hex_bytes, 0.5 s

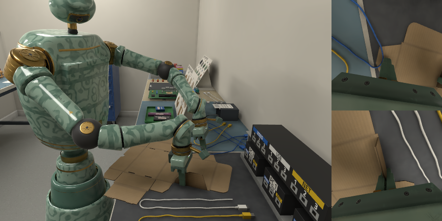R 70 523 713, 7 100 0, -34 3 -94, 2. L 178 520 916, 19 95 -23, -32 -16 -93, 0. Base. Camera 1340, 1 34 94, 100 -2 0

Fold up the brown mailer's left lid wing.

80E99A83B800800800FFB8227F881698180A866FF0800800800
